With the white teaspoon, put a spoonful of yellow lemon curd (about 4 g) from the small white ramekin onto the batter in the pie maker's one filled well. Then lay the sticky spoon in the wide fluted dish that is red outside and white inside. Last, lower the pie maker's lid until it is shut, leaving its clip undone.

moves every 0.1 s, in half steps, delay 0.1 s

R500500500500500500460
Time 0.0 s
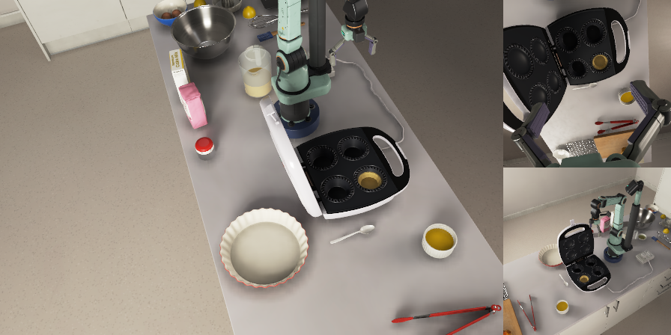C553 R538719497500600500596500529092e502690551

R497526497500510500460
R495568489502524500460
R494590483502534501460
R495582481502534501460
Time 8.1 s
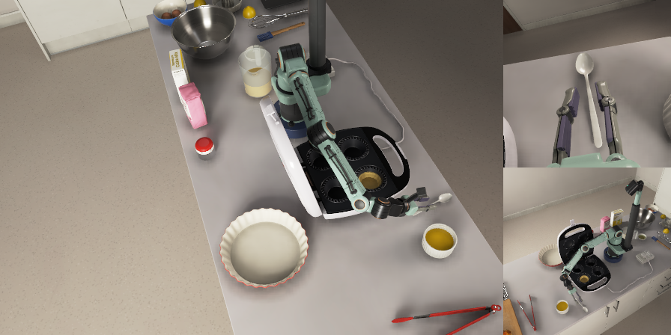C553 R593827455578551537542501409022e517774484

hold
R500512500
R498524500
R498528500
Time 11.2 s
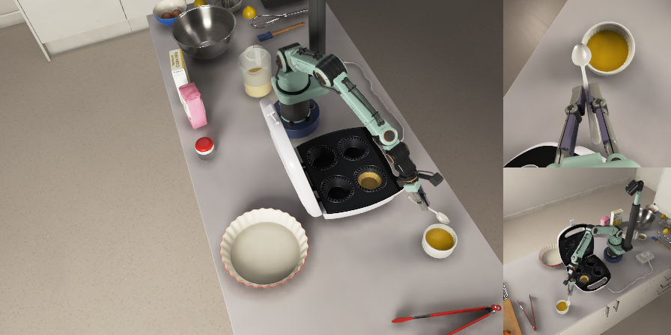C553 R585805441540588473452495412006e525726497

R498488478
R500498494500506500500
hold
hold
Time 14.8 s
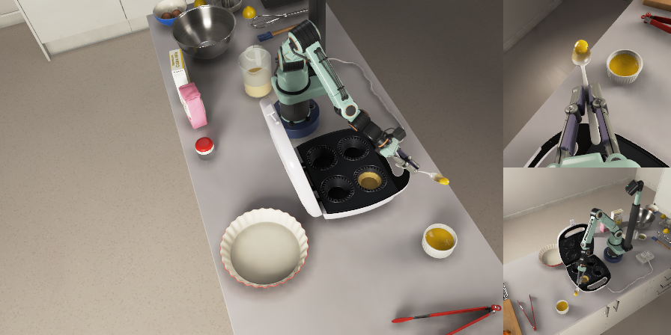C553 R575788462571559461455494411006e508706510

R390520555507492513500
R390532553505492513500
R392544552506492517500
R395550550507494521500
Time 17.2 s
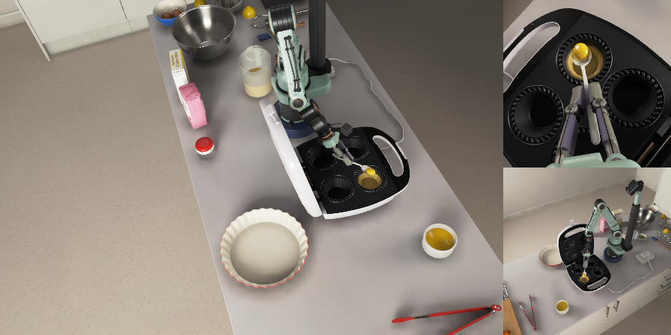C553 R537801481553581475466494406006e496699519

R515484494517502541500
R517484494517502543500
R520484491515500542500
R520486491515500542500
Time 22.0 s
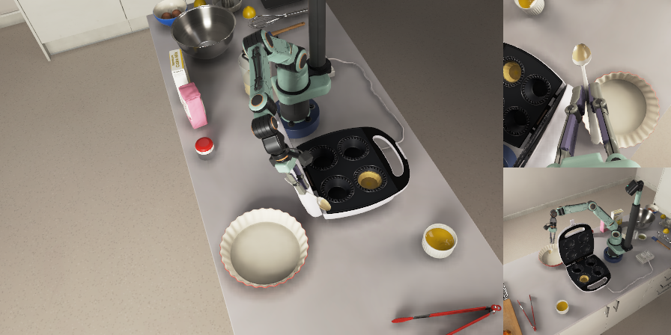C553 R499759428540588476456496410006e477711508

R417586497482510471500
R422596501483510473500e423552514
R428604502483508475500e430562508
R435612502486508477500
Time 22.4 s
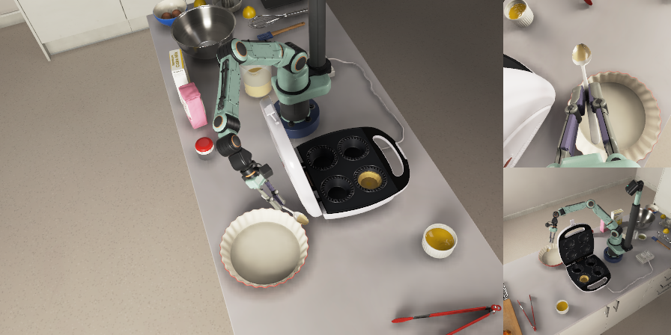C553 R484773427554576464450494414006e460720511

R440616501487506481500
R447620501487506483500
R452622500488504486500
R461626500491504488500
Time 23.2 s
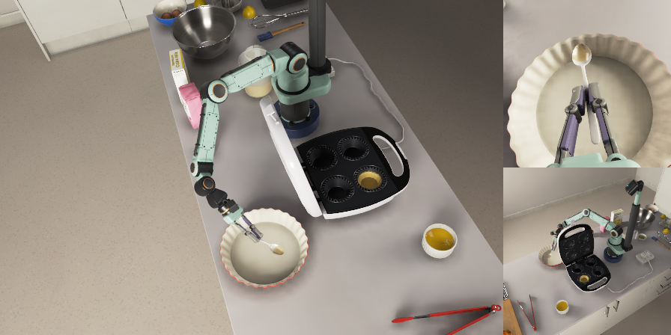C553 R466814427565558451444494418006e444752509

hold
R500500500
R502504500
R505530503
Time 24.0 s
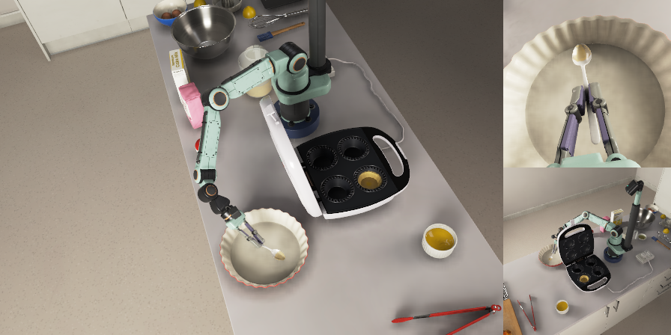C553 R467823428565558451443493418006e444757508

R500522500
R500510500
R500504500500500500514
hold
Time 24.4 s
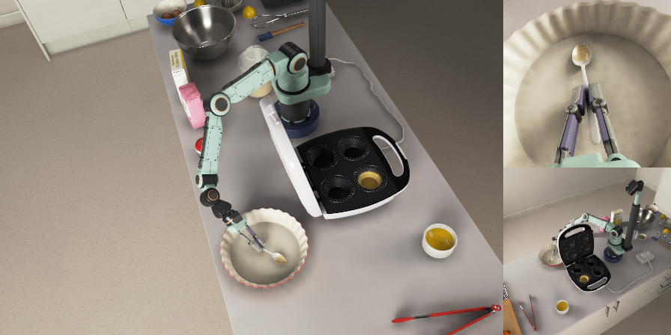C553 R467828428564558451443493418006e444761507

hold
hold
hold
hold
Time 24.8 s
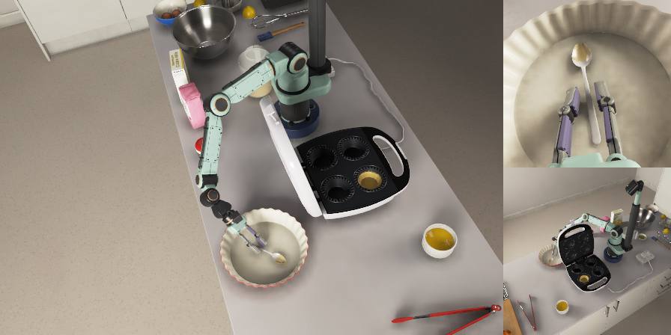C553 R467829428564558451443493418020e444761507

hold
hold
hold
hold
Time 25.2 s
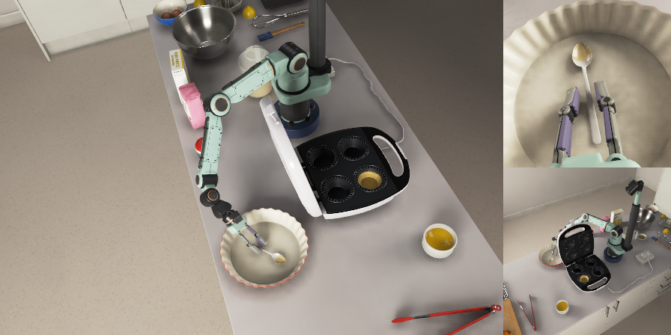C553 R467828428564558451443493418020e444761507

hold
hold
R500474500
R500446500498498500500
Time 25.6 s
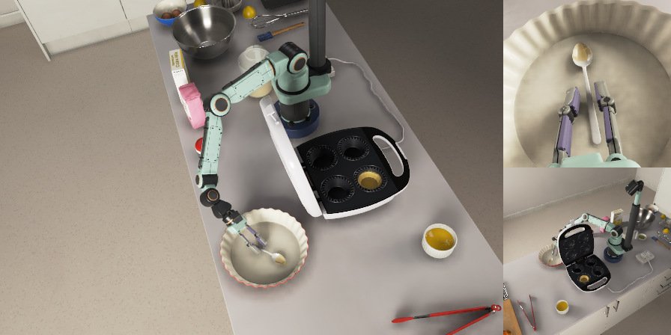C553 R467828428564558451443493418020e444761507

R494420501492486502500
R489416505483474506532
R488428511473460509500
R492444518463452509500
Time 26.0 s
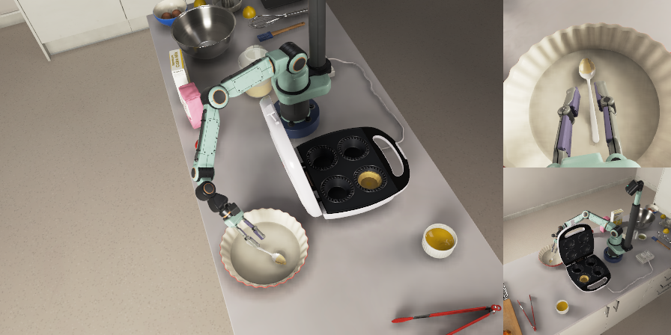C553 R466817428567557453449489415020e443754509

R500448525458446507500
R505440530456446505500
R511426534453448502500
R513412536451450496500
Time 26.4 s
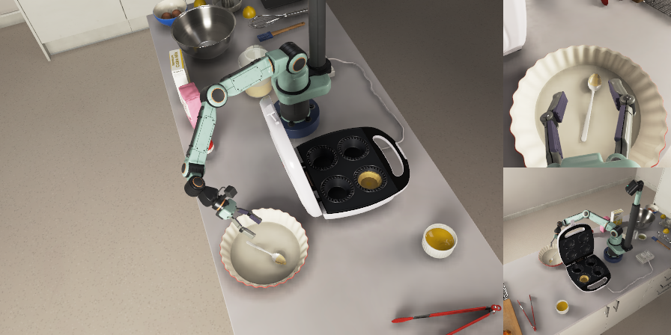C553 R466806432578551462478465409052e442755510

R516400537452450492500
R516392539452450490500
R517386541451452486500
R515384542450454482500
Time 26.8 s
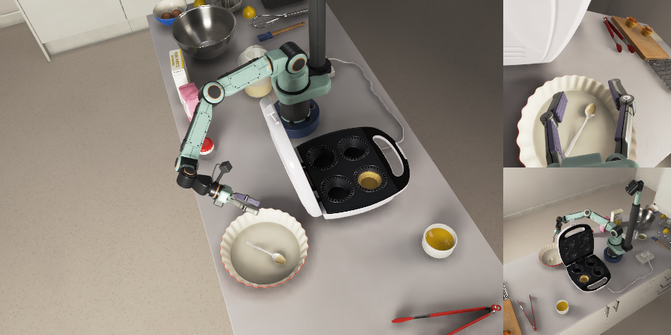C553 R469789439589538475504439421052e440756512

R513382542449456480500
R513382542449456478500
R511382543449458478500
R513386544448458476500
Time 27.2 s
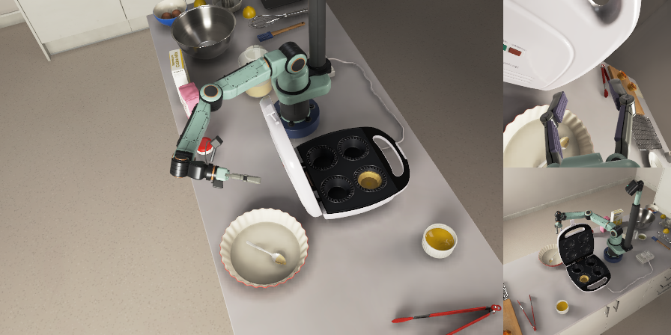C553 R471768446597523491515417447052e440760513

R522394544447462478500
R532410543449468480500
R526442530465480486500
R514472515
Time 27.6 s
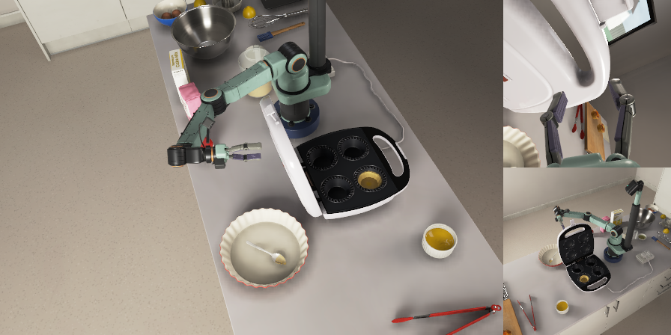C553 R474749454599510509512403480052e441761511

hold
hold
hold
R533500506
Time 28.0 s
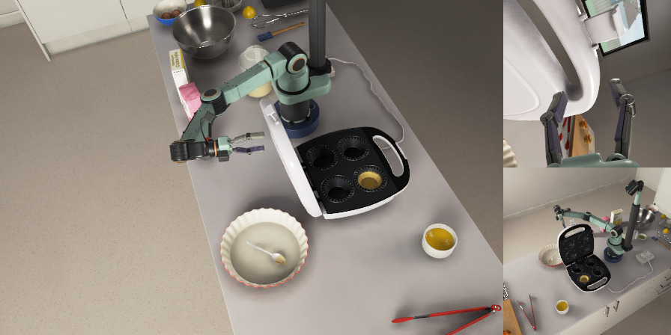C553 R476745456599508513509401487052e441761510

R561502511
R570504515
R555504513
R531502509
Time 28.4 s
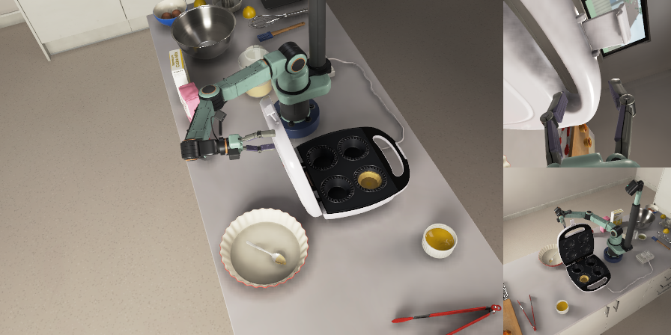C553 R484746458599508513510401487052e439759513

hold
R502500501
hold
R500500500500500500460
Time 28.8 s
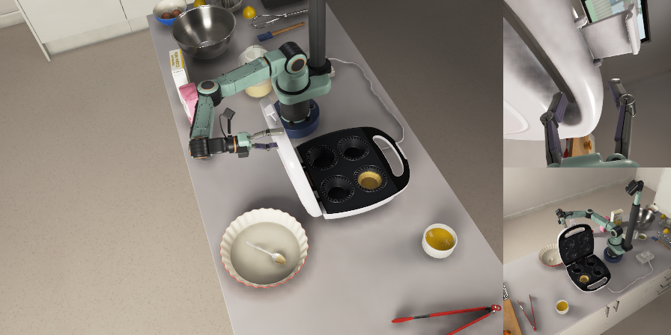C553 R488746459599508513509401487052e439757515

R500500500500500500460
R500500500500500500460
R500500500500500500460
R500502500500500500463
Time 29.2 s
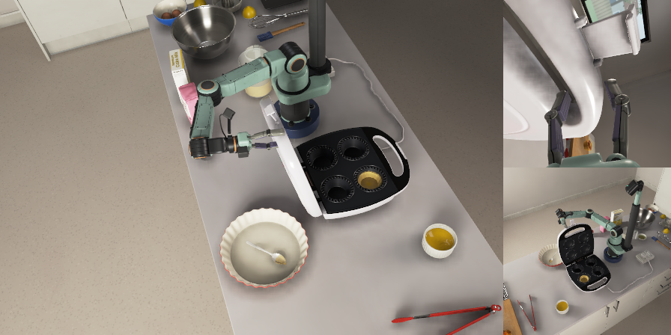C553 R488746459599508512509401487037e439757515

hold
hold
hold
hold
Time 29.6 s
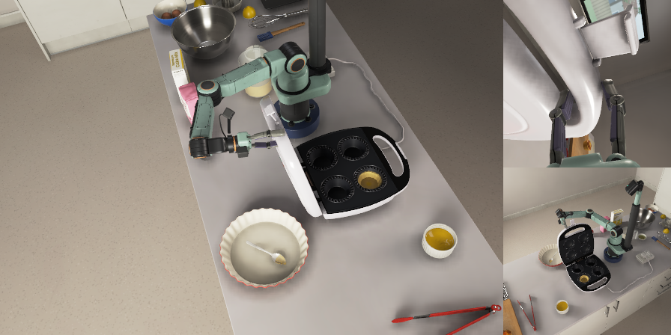C553 R488746459599507512509401487036e438757515

hold
R520496505496500509500
R542490512494500518500
R574486522491498531500
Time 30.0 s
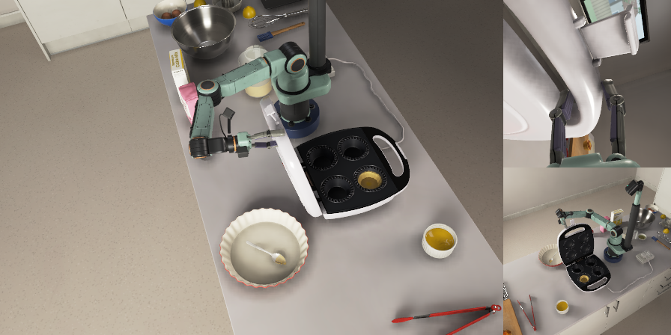C553 R489745459599508512509401487036e438756515

R596486527489498538500
R609490532487498545500
R614498533487500545500
R614508533485500545500
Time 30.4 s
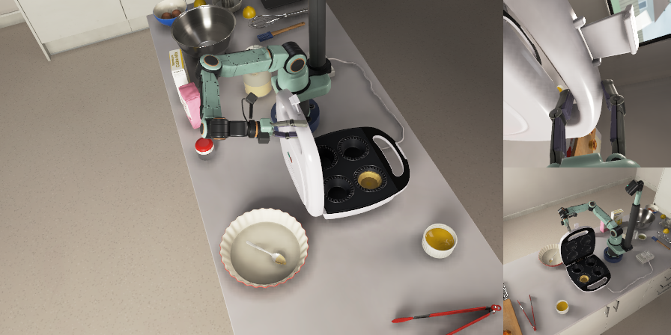C553 R504743463595528512529405493036e443733520

R612516533485500547500
R610524534485500547500
R609532532485500547500
R605540531487500547500
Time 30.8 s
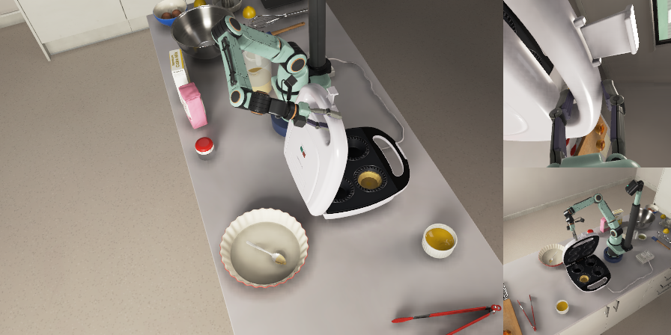C553 R525744470584554508554416500036e461708526

R603548530487500547500
R598556529487500547500
R594562528487500547500
R589570527487500547500
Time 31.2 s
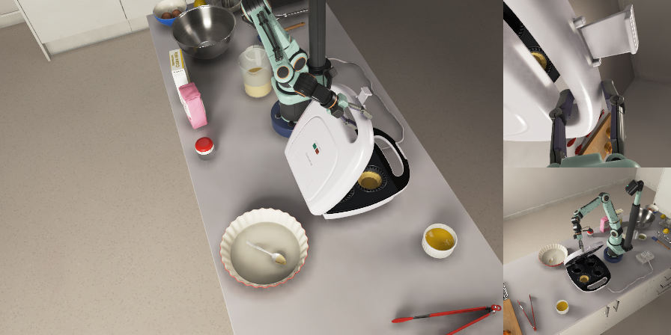C553 R544752475566575502575434507036e482697531

R585574524487500547500
R578582523485500547500
R571586521487500545500
R567592518487500545500
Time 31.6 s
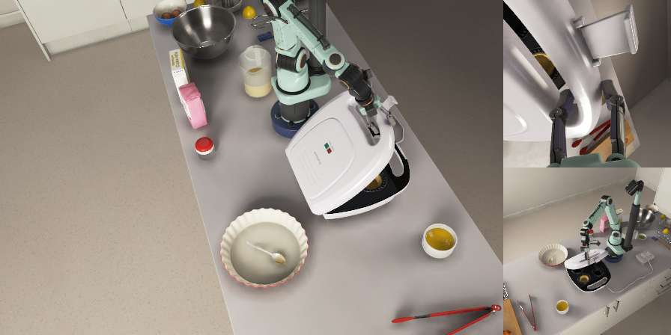C553 R560765480543590496590457511036e496695529

R560598518487500547500
R553604515487500547500
R547606515487498547500
R540610512487498547500
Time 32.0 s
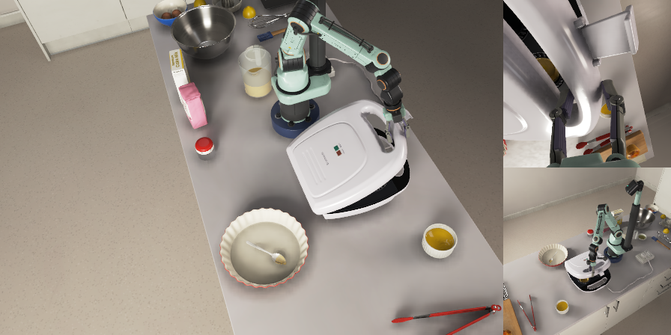C553 R572782484517598487598484513036e512701518

R532610510489498544500
R522602507490498540500
R514588505490498535500
R507568502492500527500
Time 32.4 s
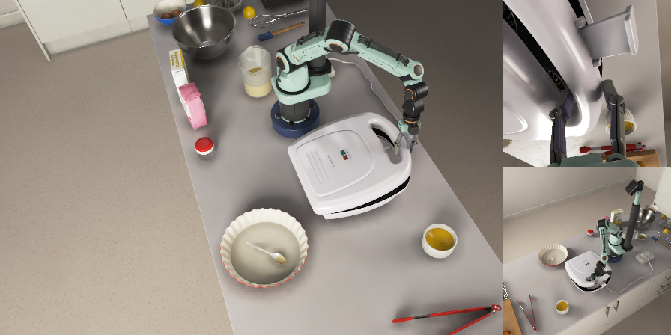C553 R579802486492598479598511513036e534714512

R502548501495500520500
R500526500
R498512500500500506500
hold
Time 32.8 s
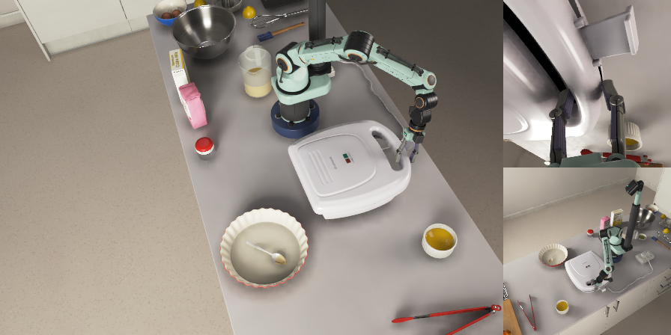C553 R580811486480595476596524513036e545723513

hold
R498502500501500504518
hold
hold
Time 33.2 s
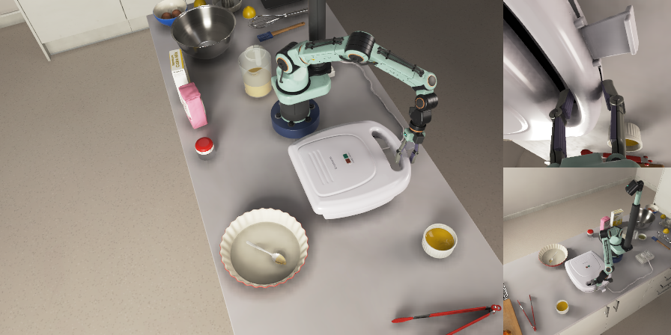C553 R580812486479595476596524513036e545723513

hold
hold
hold
R502492501
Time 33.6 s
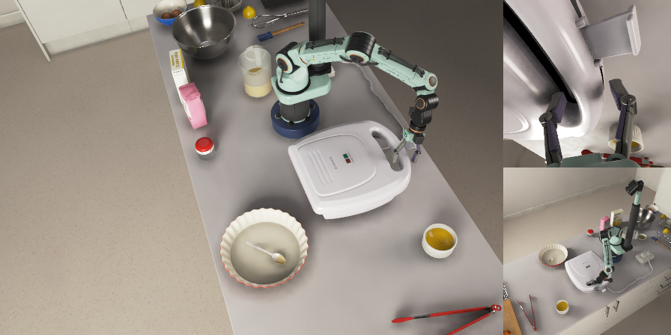C553 R580812486478595476596526513054e545723513

R510458506
R517416510500500500538
R515386511
R508380506
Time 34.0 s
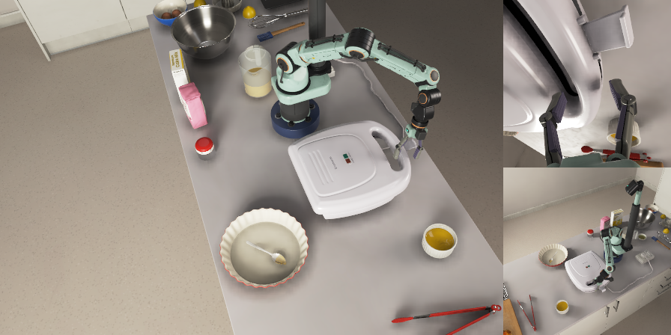C553 R581805487478594476596526513054e545720516

R501390504e481460532
R500410502500500500500
R500444500
R500474500
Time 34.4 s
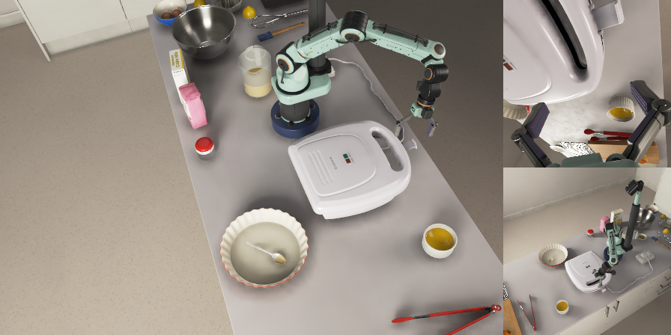C553 R582785488478595476596525513092e542713522

R500494500500500500500
hold
hold
hold
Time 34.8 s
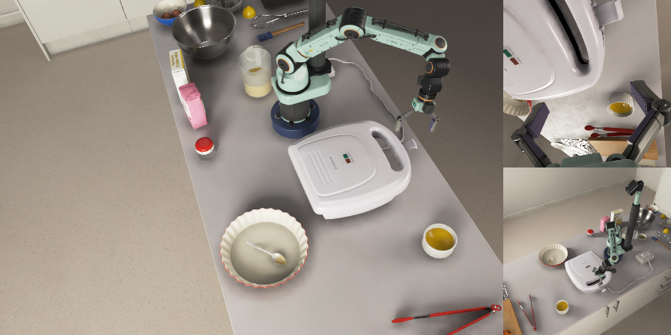C553 R583782488478595476596525513092e542712523

hold
hold
hold
hold
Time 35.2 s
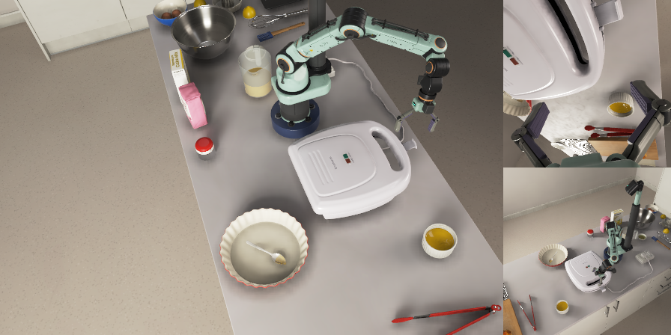C553 R583782488478595476596525513092e542712523

hold
hold
hold
hold
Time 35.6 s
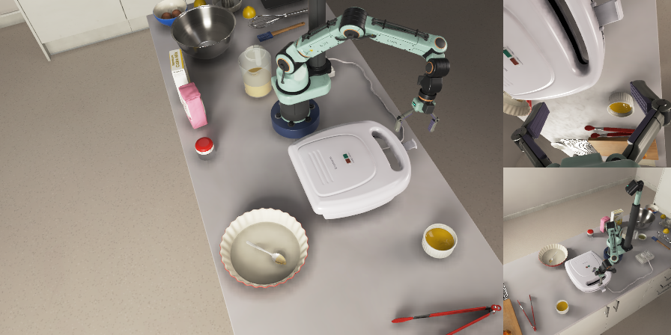C553 R582782488478595476596525513092e542712523

hold
hold
hold
hold
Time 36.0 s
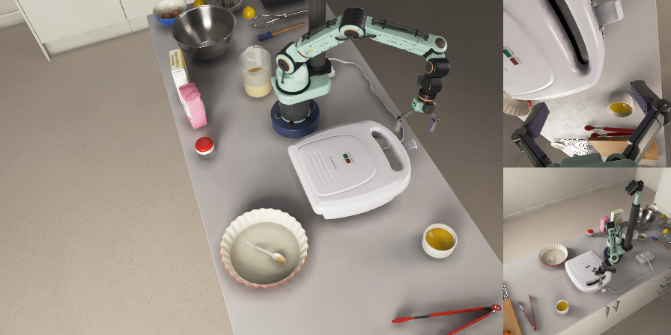C553 R582782488478595476596525513092e542712523

done
